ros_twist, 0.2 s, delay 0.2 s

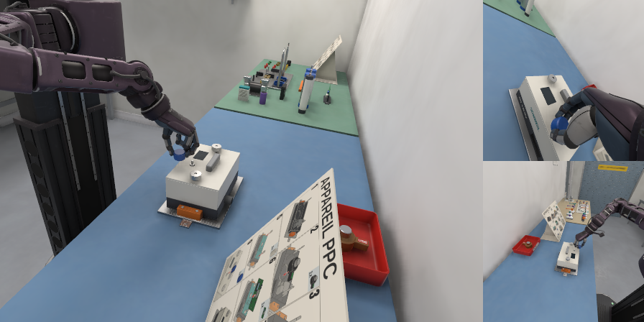R 436 -103 995, -1 0 -100, 77 64 -1, 19, tips 13 21 104, 20 51 105, 4 55 105, -8 35 48, -18 34 43. Base. Camera 806 -632 1358, -31 80 -50, 90 42 11

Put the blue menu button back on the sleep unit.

twist: {linear: {x: 0.025, y: 0.019, z: -0.018}, angular: {x: 0.00, y: 0.03, z: -0.13}}
gripper: {position: 0.004}
thumb: {thumb_x: 0.000, thumb_y: 0.000, thumb_z: 0.000}
index: {index_x: 0.000, index_y: 0.000, index_z: 0.000}
middle: {middle_x: 0.000, middle_y: -0.001, middle_z: -0.005}
ring: {ring_x: -0.004, ring_y: 0.008, ring_z: -0.008}
little: {little_x: 0.000, little_y: 0.000, little_z: 0.000}
cmd_vel: {linear: {x: 0.000, y: 0.000}, angular: {z: 0.00}}
